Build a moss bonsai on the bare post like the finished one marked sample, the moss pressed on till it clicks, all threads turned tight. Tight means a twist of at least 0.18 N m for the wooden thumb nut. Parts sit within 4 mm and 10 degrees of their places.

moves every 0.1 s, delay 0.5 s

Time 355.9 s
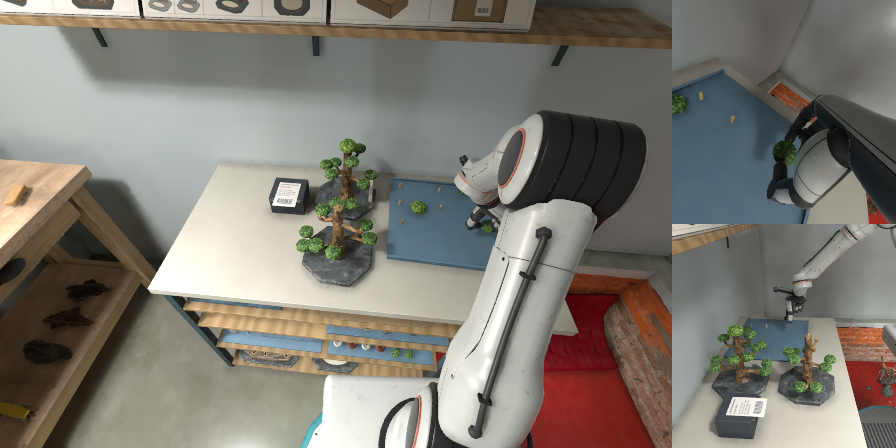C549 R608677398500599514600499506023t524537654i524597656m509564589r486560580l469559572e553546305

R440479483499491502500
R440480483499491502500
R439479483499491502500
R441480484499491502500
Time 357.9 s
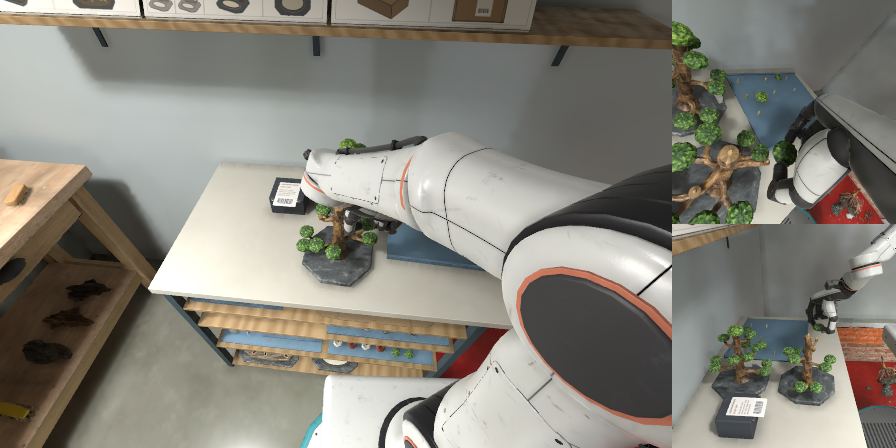C549 R520647373494599511588500548022t524537654i524596656m509564589r486561580l469559572e537532266

R497502501
R494504502
R491506504
R490507504
R493507502
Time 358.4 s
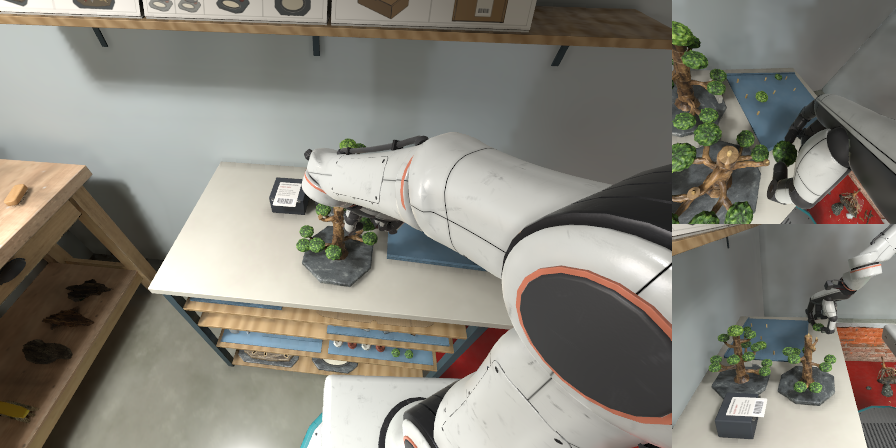C549 R520647373494599511588501548022t524537654i524596656m509564589r486561580l469559572e537532266

R498505500
R501503500
R501503500
R501504499
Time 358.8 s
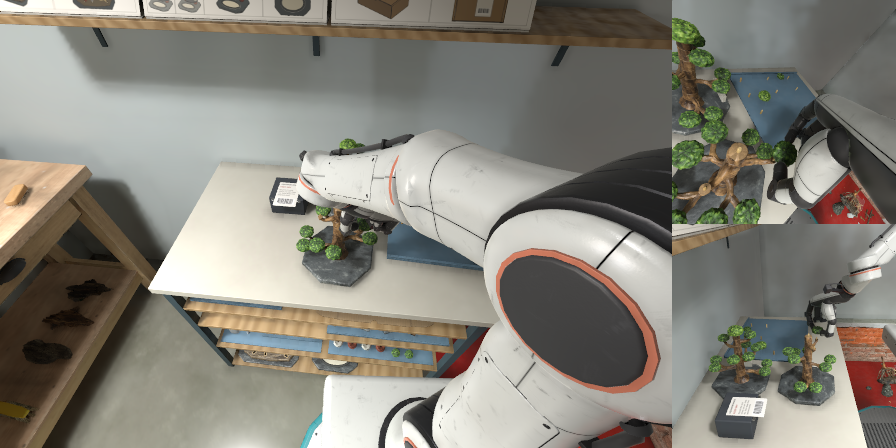C549 R516649374494599510588500548022t524537654i524596656m509564589r486561580l469559572e535533270

R501504499
R501503499
R501503499
hold
